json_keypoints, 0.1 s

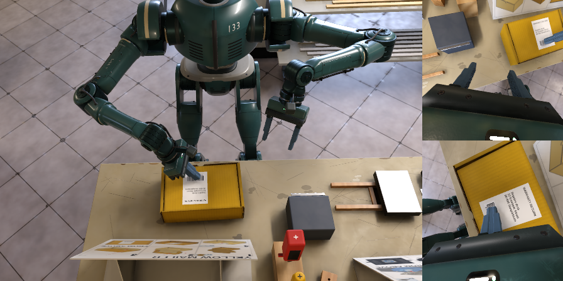R 509 -69 89, 7 50 -86, 99 -13 1, 0. L 455 181 188, 45 -23 -86, -46 -89 0, 70. Base. Camera 1124 22 1090, -60 -3 -80, 0 100 -4
{"right": {"points": [500.2, -128.6, 192.1, 498.6, -67.3, 88.5, 518.4, -69.8, 88.6]}, "left": {"points": [401.2, 208.4, 291.8, 434.3, 140.8, 188.0, 475.8, 220.9, 188.3]}, "base": [0.0, 0.0, 0.000]}

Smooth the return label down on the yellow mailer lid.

{"right": {"points": [500.1, -129.8, 201.6, 498.1, -69.2, 97.6, 517.9, -71.8, 97.6]}, "left": {"points": [402.0, 207.7, 291.8, 435.1, 140.4, 187.8, 476.6, 220.5, 188.3]}, "base": [-0.1, 0.2, 0.000]}
